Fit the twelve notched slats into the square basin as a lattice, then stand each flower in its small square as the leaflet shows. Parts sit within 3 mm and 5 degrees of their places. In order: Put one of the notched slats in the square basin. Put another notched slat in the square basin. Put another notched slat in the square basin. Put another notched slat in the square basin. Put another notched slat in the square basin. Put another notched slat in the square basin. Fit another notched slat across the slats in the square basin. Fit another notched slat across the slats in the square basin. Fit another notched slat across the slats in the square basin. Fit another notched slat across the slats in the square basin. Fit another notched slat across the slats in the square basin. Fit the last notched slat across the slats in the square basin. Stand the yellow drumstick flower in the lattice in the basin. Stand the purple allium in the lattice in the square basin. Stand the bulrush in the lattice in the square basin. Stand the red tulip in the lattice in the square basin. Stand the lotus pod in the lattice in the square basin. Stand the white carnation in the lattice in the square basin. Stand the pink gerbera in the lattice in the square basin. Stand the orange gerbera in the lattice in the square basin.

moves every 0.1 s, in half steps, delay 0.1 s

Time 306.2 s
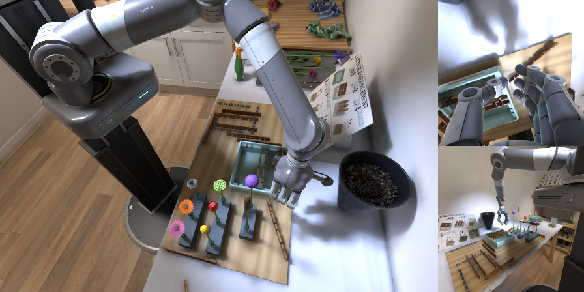C554 R537678322495599489438488422011t500482675i530516678m500517678r470517678e490554394

R474514442504564500500
R472520446504566500500
R474530450503562499500
R480544463503544499500
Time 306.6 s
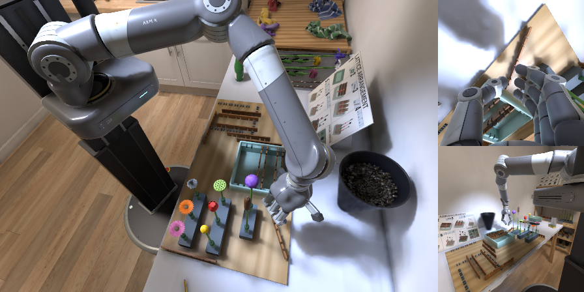C554 R532682310491599495408490462011t500482675i530516678m500517678r470517678e493561384

R488554477501524498500e504548474
R493548489500510500500
R495532497
R500514500
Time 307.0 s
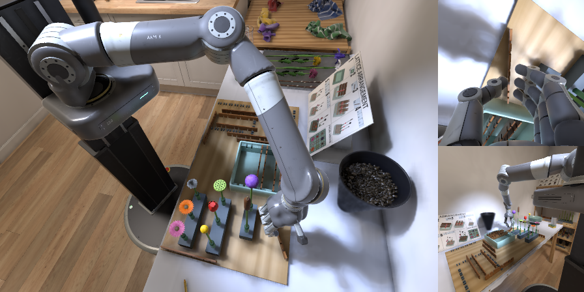C554 R528692304490599499402490485011t500482675i530516678m500517678r470517678e494571378

R500506500
hold
hold
hold
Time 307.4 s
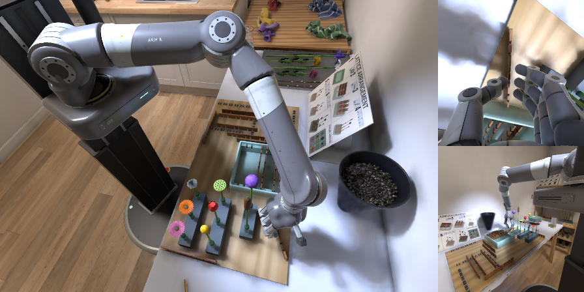C554 R528694304490600499402490484011t500482675i530516678m500517678r470517678e494573377

R500510500
R502520501498498499500
R503524499
R503522499
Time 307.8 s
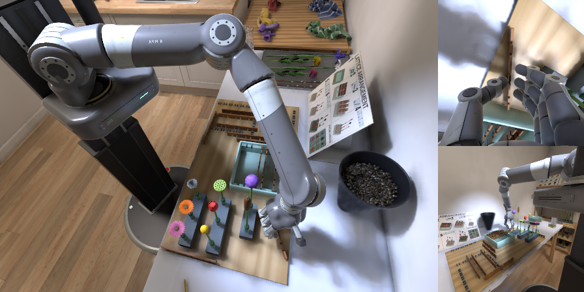C554 R529698304491600498402490483011t500482675i530516678m500517678r470517678e494575377

R500518500
R498514499
R498510499
R500504500
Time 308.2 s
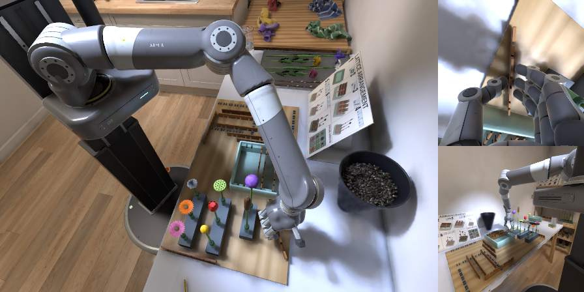C554 R529701304491600498402490484011t500482675i530516678m500517678r470517678e493577376

hold
hold
Rt500504500i500496500m500496500r500494499
hold
Ri500496500m500496500
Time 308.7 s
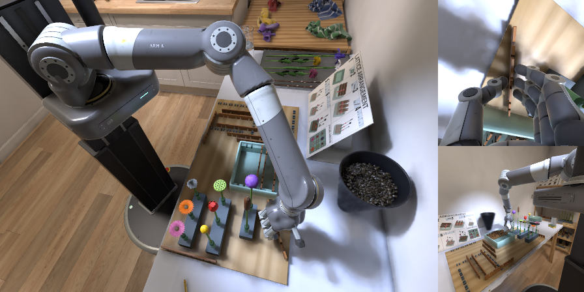C554 R529701304491600498402490484009t500483676i530515678m500515678r470514678e493577376

Rt500504500i500495500m500495500r500495500
Rt500504500
Rt500499500i500499500m500495500r500501500
R500492500t500501500i500499500m500499500r500499500
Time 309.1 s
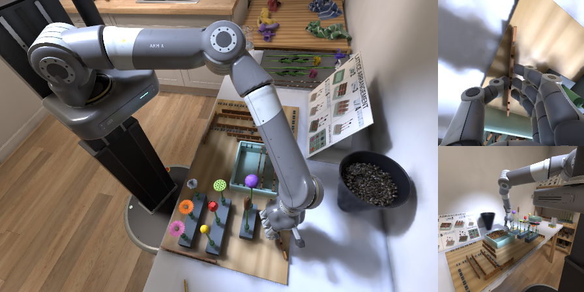C554 R529701304491600498402490484002t500486676i530512678m500511678r470510678e493577376

R500482500t500505498i500498499m500499499r500498499
R500466500t500509496i500496498m500497498r500495498
R500454500t500511496i500495498m500496498r500495498
R500454500
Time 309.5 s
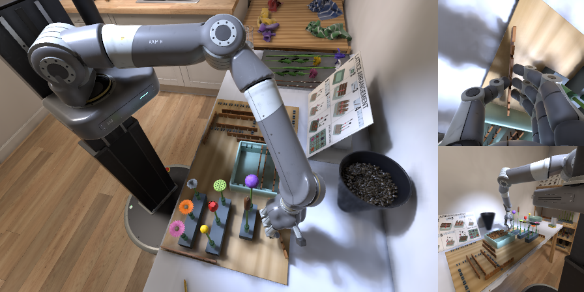C554 R529696304491600498402491483001t500486676i530511678m500511678r470510678e494574377

R498464499i500495498r500495498
R500478500t500509496m500495498
R500488500
hold
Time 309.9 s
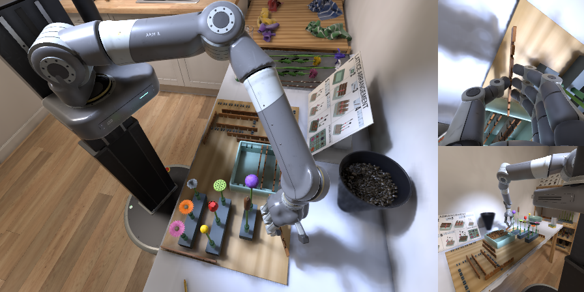C554 R529689304491600498402491484001t500487676i530511678m500511678r470510678e494568378

hold
hold
R505492503500490500500e501498503
R512482507500478500500e499488509
R521470512500462500500e498474511
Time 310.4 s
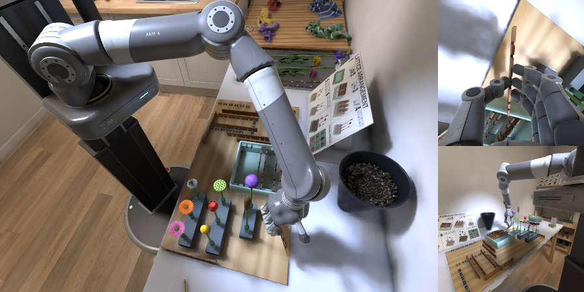C554 R529688304491600498402490480000t500487676i530511678m500511678r470510678e494568379

R529460517500448500500e497464512
R533452522500438500500e495456516
R535448523500434500500e495452513
R535446523500432500500e493450512
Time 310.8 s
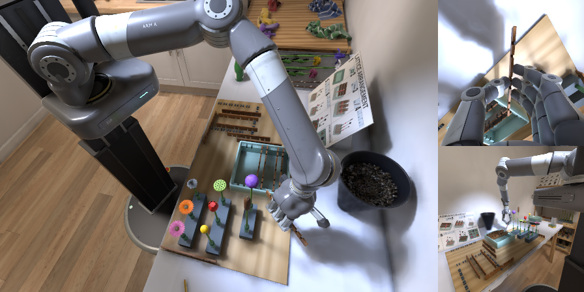C554 R535680308492600494416491446000t500487676i530511678m500511678r470510678e493560382

R534448525500430500500e491450511
R524452531500430500500e488446512
R511454537500432500500e484438516
R492456551502432501500e477428523
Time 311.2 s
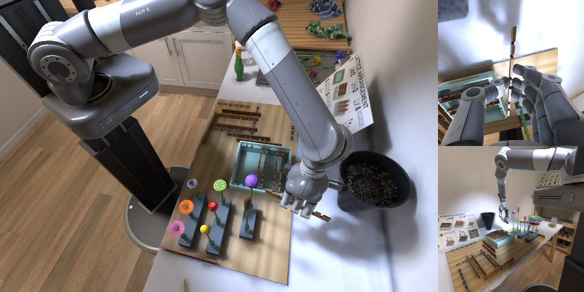C554 R542669314497600491456491411000t500487676i530511678m500511678r470510678e491548385

R475458564502432501500e468420534
R458464575500438500500e460416539
R444472581499444502500
R435480582499448502500
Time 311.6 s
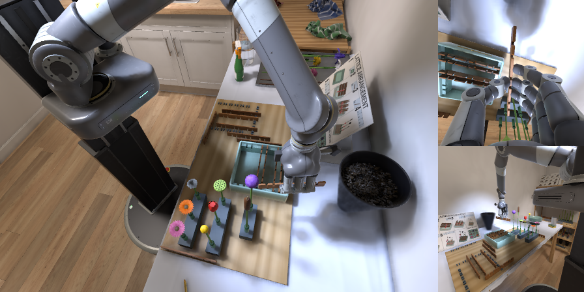C554 R536659330502600491511491401000t500487676i530511678m500511678r470510678e481526394

R433488581502450501500
R435504578502446501500
R440520573501440503500
R449536565499436502500
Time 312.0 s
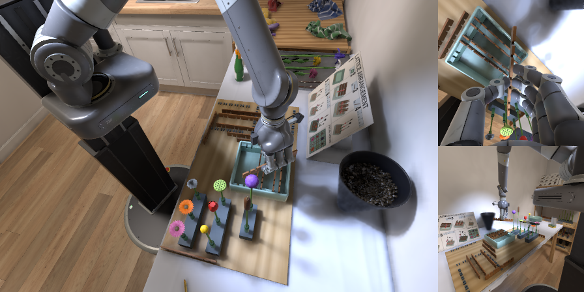C554 R523657346506600492546490412000t500487676i530511678m500511678r470510678e473514396

R457550556500432500500
R462562547502432501500
R468568542502434501500
R474568536502442501500
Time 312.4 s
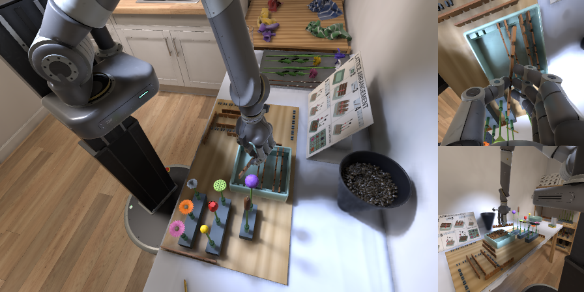C554 R513668359509600495584490446000t500487676i530511678m500511678r470510678e472510387

R481564528502456501500
R491548515501476498500
R497532505501494498500
R499518502
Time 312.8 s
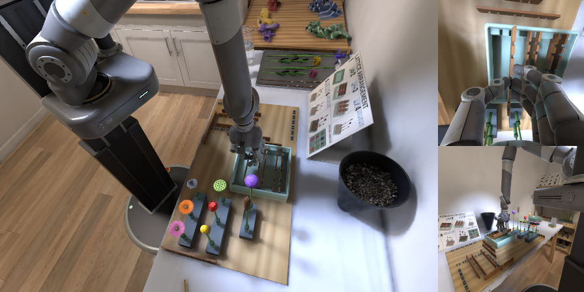C554 R509682365509600498597490477000t500487676i530511678m500511678r470510678e479517374

hold
hold
R498500499
hold
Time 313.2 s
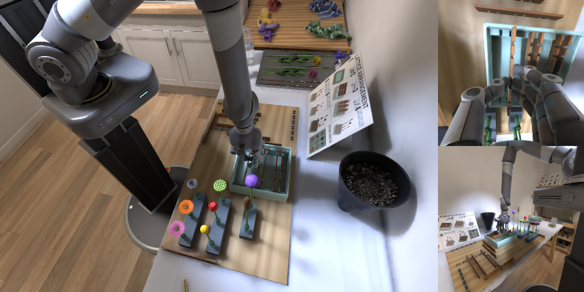C554 R509684365510600498597490477000t500487676i530511678m500511678r470510678e480519372

hold
R498504499
R496510500
R497514501
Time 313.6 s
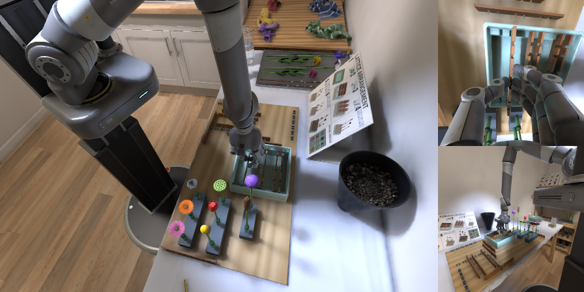C554 R509685365510600498597490476000t500487676i530511678m500511678r470510678e480520372

R500516500
R501518498
R500520500
R500518500
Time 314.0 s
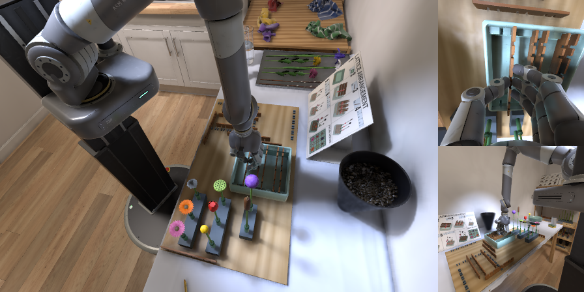C554 R509688365509600498597491476000t500487676i530511678m500511678r470510678e482523370

R500514500
R498508499
R500504500
hold
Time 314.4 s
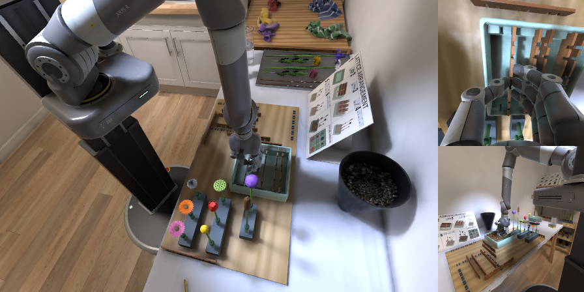C554 R509691365509600498597490476000t500487676i530511678m500511678r470510678e483526368

hold
hold
Rt500504498i500498499m500497499r500497499
Rt500501500i500499500m500499500r500499500
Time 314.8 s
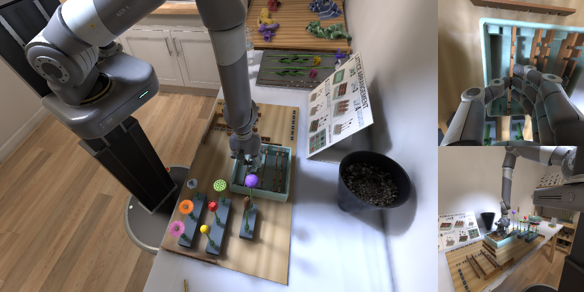C554 R509692365510600498597490476000t500487676i530511678m500511678r470510678e483526368

Rt500499500i500502500m500502500r500502500
Rt500497500i500503500m500503500r500503500
Rt500496500i500504500m500504500r500504500
hold
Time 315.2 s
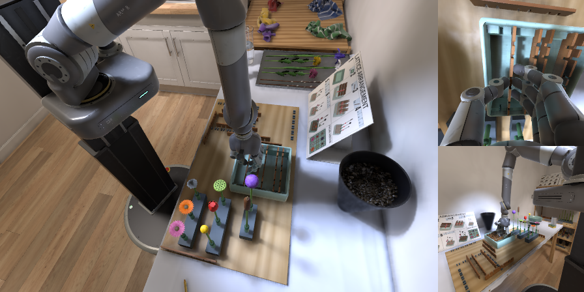C554 R509692365510600499597490476004t500485676i530513678m500512678r470512678e483526368

Rt500498500i500503500m500503500r500504500
Rt500499500
hold
Rt500499500
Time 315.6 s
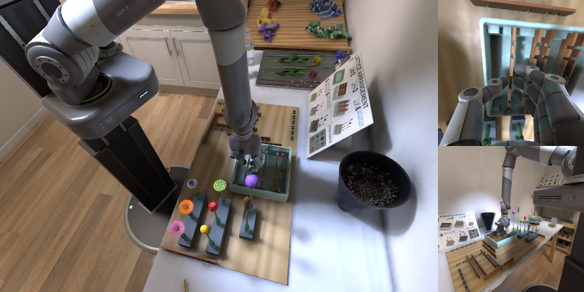C554 R509692365510600499597490476010t500482676i530516678m500516678r470516678e483526368

R498492499
R498476499
R497462505500492500500
R491454515500478500500
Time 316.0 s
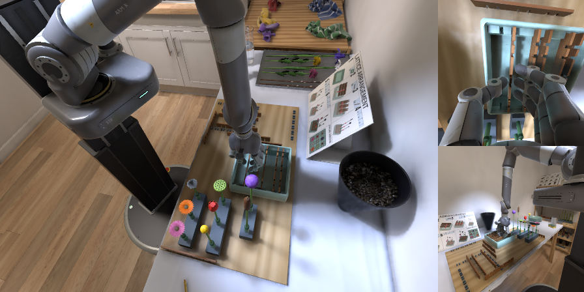C554 R509689365510600499597490476011t500481676i530516678m500516678r470517678e482523369

R483462525503462499500
R476482537505446499500
R471498541505436499500
R469502544505434499500
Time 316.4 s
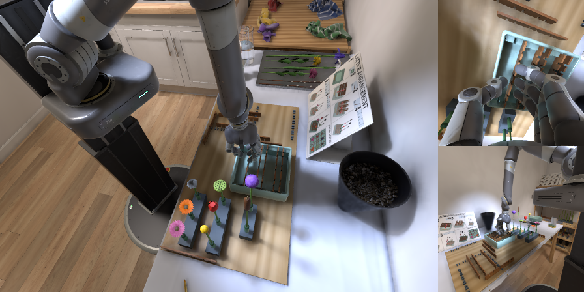C554 R505682371510599503599490504011t500481676i530517678m500516678r470517678e478516366

R469502547505434499500
R469502547505434499500
R471502545505434499500
R471500545507432500500
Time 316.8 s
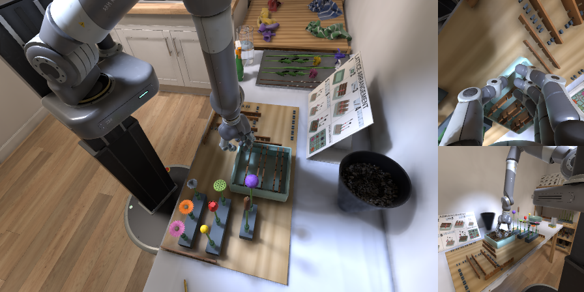C554 R498682381508599511584487552011t500481676i530517678m500516678r470517678e478517362

R471500545507432500500
R471502545505434499500
R472502546505434499500
R471500548505434499500
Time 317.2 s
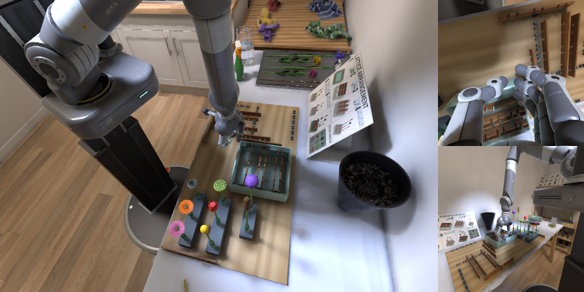C554 R492682391501598518547484587011t500481676i530517678m500516678r470517678e478518362

R472500546505434499500
R471502545504434500500
R471502548504434500500e507508535
R471502548505434499500e506508536
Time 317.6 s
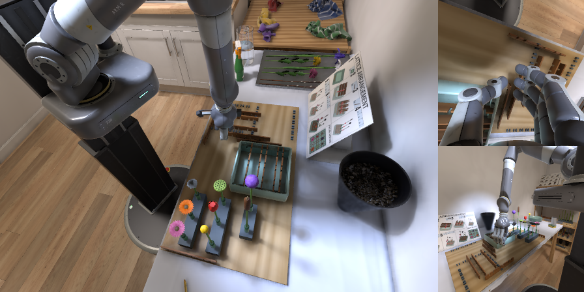C554 R485683402492598520497480598011t500481676i530517678m500516678r470517678e480519366

R471502548505434499500e504508535
R469500547505434499500e503508537
R471500548505434499500e503508542
R471502548504434500500e504508544
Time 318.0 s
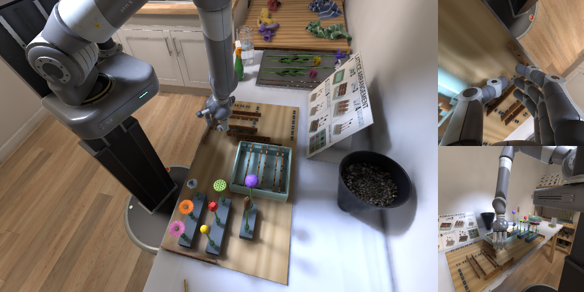C554 R478683413483597517449476583011t500481676i530517678m500516678r470517678e481521375

R469504547504434500500e503512546
R472506546505434499500e502514548
R476520539505444499500e506524545
R484542527503462499500
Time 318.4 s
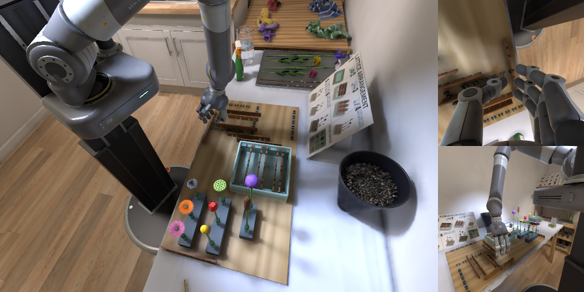C554 R472684423476597510415474545011t500481676i530517678m500516678r470517678e481523385

R488550516501478498500
R496540507
R497524501
R500510500
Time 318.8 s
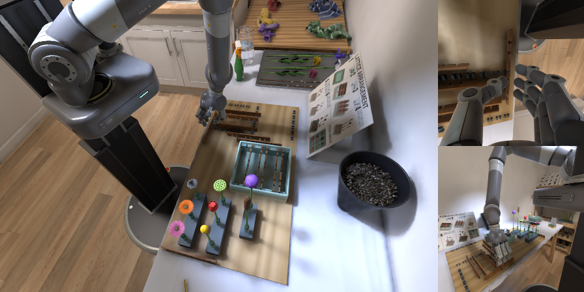C554 R469693427475597507407474527011t500481676i530517678m500516678r470517678e484532393

hold
R500500500
hold
hold
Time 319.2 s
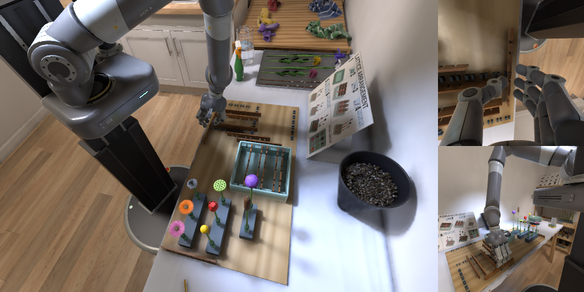C554 R469695427475597507407475527011t500481676i530517678m500516678r470517678e484533394

hold
R498510499
R496520500501500503500
R497522498
R499520497
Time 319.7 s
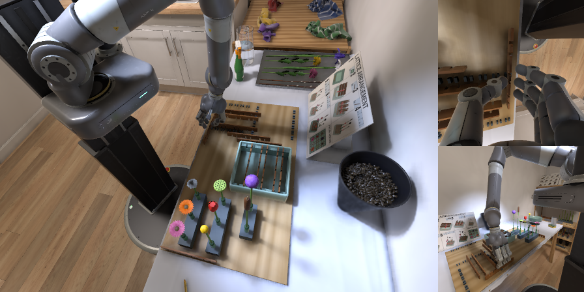C554 R469697427475596507407474527011t500481676i530517678m500516678r470517678e485536393

R503518499
R502516501
hold
R501502498
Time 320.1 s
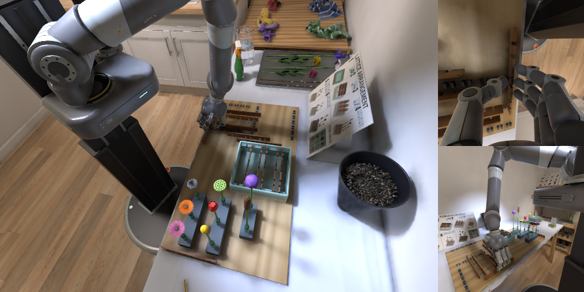C554 R469701427474596507408473527011t500482676i530517678m500516678r470517678e487540394

hold
hold
Rt500498501
Rt500504501i500495500m500495500r500495500
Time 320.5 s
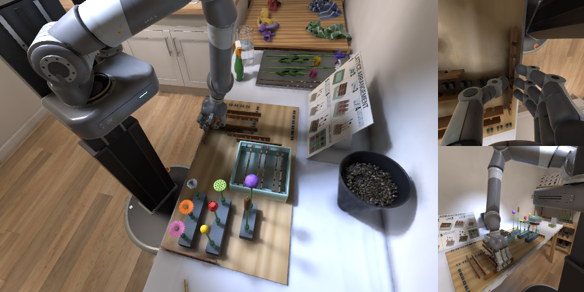C554 R469701427474596507408473527010t500483675i530517678m500516678r470517678e487540394

hold
Rt500504500i500495500m500495500r500495500
Rt500506500i500495500m500495500r500495500
Rt500506500i500495500m500500499r500500499
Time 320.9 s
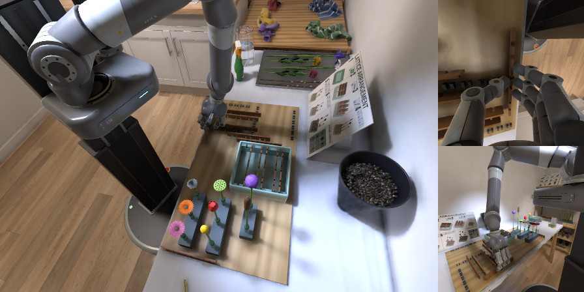C554 R469701427474596507408473527003t500486676i530513678m500513678r470513678e487540394

Rt500503499i500499499m500498499r500498499
Rt500506497i500497498m500496498r500496498
Rt500509495i500495497m500493498r500493498
R500494500m500494498
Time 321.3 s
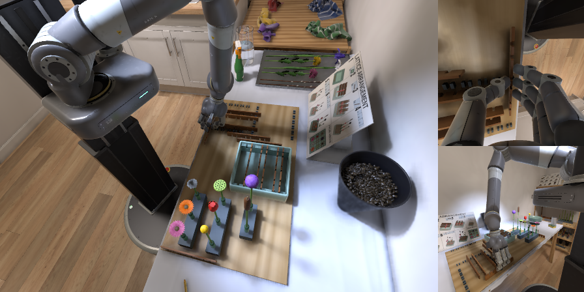C554 R469701427474596507408473527001t500487677i530512678m500512678r470513678e487540394

R500480500t500510496i500494498m500494498r500493498
R500466500r500494498
R503454499
R505454499
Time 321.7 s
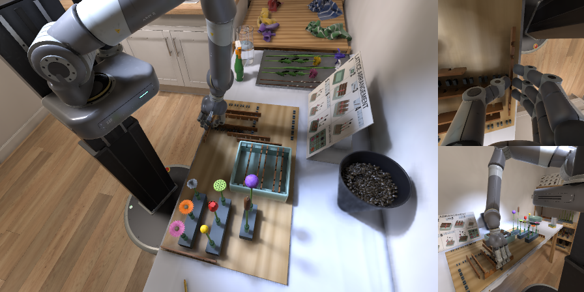C554 R469697427474596507408473527000t500488676i530511678m500511678r470511678e486536393

R504464498
R504478498
R501490498
hold
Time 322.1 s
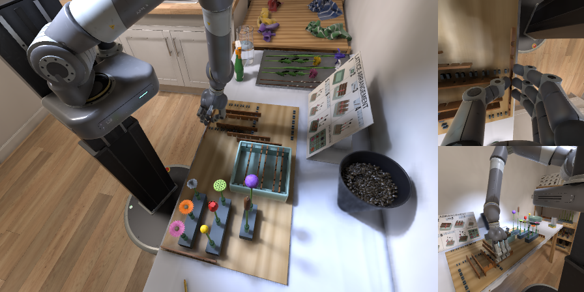C554 R470689427475596507407474527000t500488676i530511678m500511678r470511678e483529389

hold
hold
R503496495500510500500
R508492486500520500500
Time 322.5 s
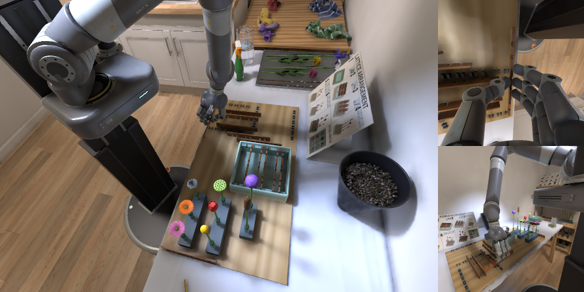C554 R470689426474596508408473528000t500488676i530511678m500511678r470511678e483529389

R513488475500534500500
R517486468500546500500
R518484462498554499500
R519482457497560501500
